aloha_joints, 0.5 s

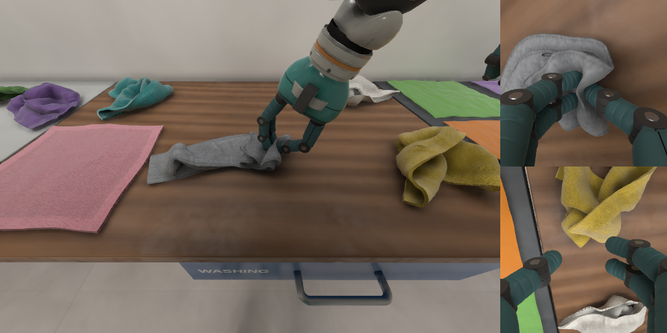R joints 79 87 -75 94 108 -75 -67, 457 -384 951, 0 18 -98, 0 98 18, 40, tips 0 -29 145, 12 28 146, -12 28 147. L joints 90 9 -84 75 -112 95 -38, 447 -48 835, 20 30 -93, -50 -78 -37, 1, tips 0 8 146, 12 -9 147, -12 -10 147. Torso joints 479. Base. Head 0 45. Camera 189 0 1035, 71 0 -71, 0 -100 0
[1.568, 0.162, -1.462, 1.300, -1.960, 1.650, -0.660, 0.00, 0.000, 0.008, 0.146, 0.012, -0.009, 0.147, -0.012, -0.010, 0.147, 1.378, 1.514, -1.309, 1.645, 1.889, -1.314, -1.175, 0.31, 0.000, -0.029, 0.145, 0.012, 0.028, 0.146, -0.012, 0.028, 0.147, 0.479, 0.000, 0.000, 0.000, 0.001, 0.785]

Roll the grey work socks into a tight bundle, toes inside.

[1.509, 0.339, -1.318, 1.413, -1.852, 1.567, -0.667, 0.00, 0.000, -0.013, 0.133, 0.012, 0.010, 0.138, -0.012, 0.009, 0.138, 1.378, 1.514, -1.310, 1.644, 1.889, -1.314, -1.175, 0.31, 0.000, -0.029, 0.145, 0.012, 0.027, 0.147, -0.012, 0.028, 0.147, 0.479, 0.000, 0.000, 0.000, 0.001, 0.785]
